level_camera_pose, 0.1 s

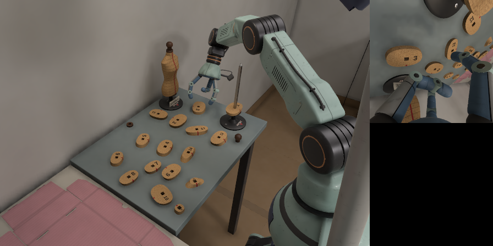R 83 678 1039, -25 85 -46, -41 -52 -75, 71, tips 0 28 102, 44 25 147, -44 26 147. Base. Camera 1576, 1 61 79, 100 -1 0
R521669510475585454459448425071t500500500i500500500m500500500 B500500500

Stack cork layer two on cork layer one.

R509674505474586457456449426070
